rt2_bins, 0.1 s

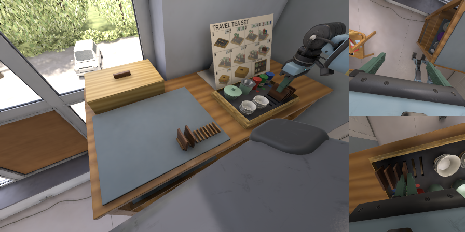R 346 -676 83, -2 0 -100, 6 100 0, 5. L 445 380 293, 0 0 -100, 0 -100 0, 110. Base. Head -30 51. Camera 195 -38 441, 55 -32 -78, -50 -87 0

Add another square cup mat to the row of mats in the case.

0 128 128 124 128 128 128 254 128 128 128 128 128 128 0 128 128 128 128 128
